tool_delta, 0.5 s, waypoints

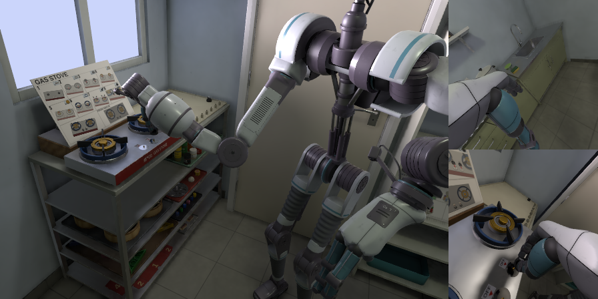R -278 616 1226, 1 100 0, 41 -1 91, 6, tips 21 44 153, 29 70 154, 6 71 154. L 267 464 376, 0 100 0, 82 0 58, 119, tips 22 14 152, 30 -130 154, 6 -130 154. Base. Camera 755, 4 50 86, 100 -7 0

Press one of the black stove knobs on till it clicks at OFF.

R500498513501500500494t503526490i500482493m501491496 L501500499500500500500 B500499500
